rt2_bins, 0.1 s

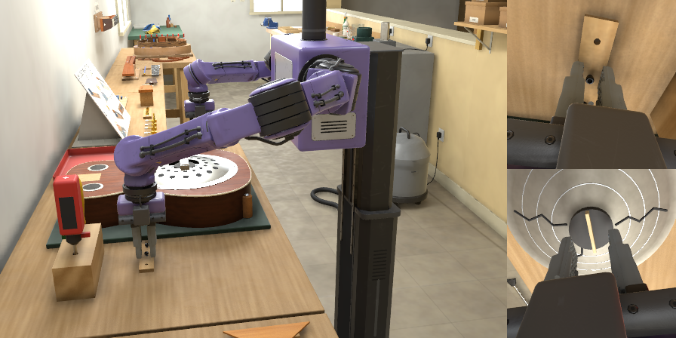R 323 -370 66, 0 1 -100, 100 0 0, 36. L 497 298 11, 0 0 -100, 100 -1 0, 18. Base. Camera 439 1378 552, -15 -93 -32, -99 17 -2

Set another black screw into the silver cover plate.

0 128 128 128 128 128 128 158 128 128 128 128 128 128 254 128 128 128
